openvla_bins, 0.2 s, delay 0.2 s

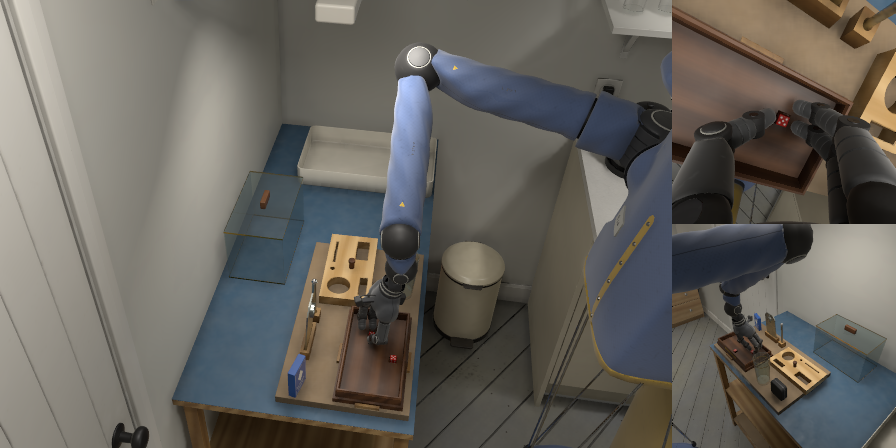R 89 279 1813, -24 67 70, -21 -74 63, 21, tips 0 -22 176, 15 21 178, -15 21 178. Base. Camera 1463, 2 -75 -66

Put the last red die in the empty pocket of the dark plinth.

125 104 128 126 133 127 47 128 130 127 128 128 128 128 130 128 128 128 128
